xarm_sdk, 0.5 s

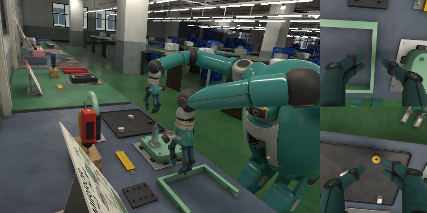R 480 -419 86, 1 -1 -100, -34 94 -1, 37, tips 0 -28 145, 12 27 147, -12 27 146. L 537 73 59, 1 -1 -100, 18 -98 1, 36, tips 0 27 146, 12 -26 147, -12 -26 147. Base. Camera 863 650 483, -36 -88 -31, -93 35 9
right.set_servo_cartesian([479.7, -419.2, 86.4, -179.3, 0.4, -160.3])
right.set_gripper_position(252)
right.move_thumb(0.0, -27.9, 145.2)
right.move_index(11.5, 26.6, 146.5)
right.move_middle(-11.5, 26.6, 146.5)
left.set_servo_cartesian([537.1, 72.6, 58.6, 179.5, -0.5, 10.6])
left.set_gripper_position(242)
left.move_thumb(0.0, 27.1, 145.6)
left.move_index(11.5, -26.0, 146.7)
left.move_middle(-11.5, -26.0, 146.6)
base.move(0.0, 0.0, 0.0)

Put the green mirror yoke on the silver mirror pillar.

right.set_servo_cartesian([479.6, -419.1, 86.3, -179.3, 0.3, -160.3])
right.set_gripper_position(254)
right.move_thumb(0.0, -28.1, 145.2)
right.move_index(11.5, 25.9, 146.5)
right.move_middle(-11.5, 25.8, 146.5)
left.set_servo_cartesian([536.4, 73.0, 29.8, 180.2, -0.4, 10.6])
left.set_gripper_position(120)
left.move_thumb(0.0, 14.7, 142.6)
left.move_index(11.5, -15.9, 144.7)
left.move_middle(-11.5, -16.2, 144.6)
